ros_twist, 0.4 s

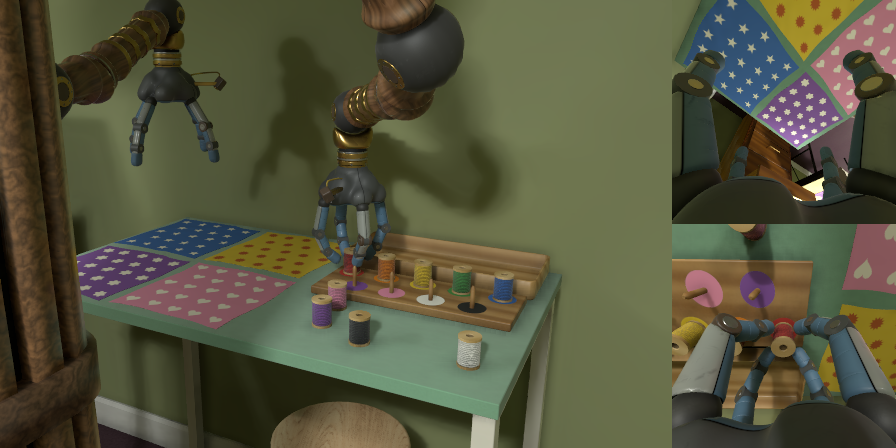R 688 -87 837, 1 0 -100, 70 71 1, 46, tips 0 -33 179, 32 0 179, 0 33 179, -33 0 179. L 662 335 1016, 0 0 -100, 0 -100 0, 195, tips 0 110 179, 110 0 179, 0 -110 179, -110 0 179. Base. Camera -404 -599 1232, 86 43 -27, 45 -89 0

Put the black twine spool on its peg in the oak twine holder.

right_twist: {linear: {x: -0.003, y: -0.003, z: 0.063}, angular: {x: 0.00, y: 0.00, z: 0.00}}
right_gripper: {position: 0.046}
right_thumb: {thumb_x: 0.000, thumb_y: 0.000, thumb_z: 0.000}
right_index: {index_x: 0.000, index_y: 0.000, index_z: 0.000}
right_middle: {middle_x: 0.000, middle_y: 0.000, middle_z: 0.000}
right_ring: {ring_x: 0.000, ring_y: 0.000, ring_z: 0.000}
left_twist: {linear: {x: 0.000, y: 0.000, z: 0.000}, angular: {x: 0.00, y: 0.00, z: 0.00}}
left_gripper: {position: 0.195}
left_thumb: {thumb_x: 0.000, thumb_y: 0.000, thumb_z: 0.000}
left_index: {index_x: 0.000, index_y: 0.000, index_z: 0.000}
left_middle: {middle_x: 0.000, middle_y: 0.000, middle_z: 0.000}
left_ring: {ring_x: 0.000, ring_y: 0.000, ring_z: 0.000}
cmd_vel: {linear: {x: 0.000, y: 0.000}, angular: {z: 0.000}}
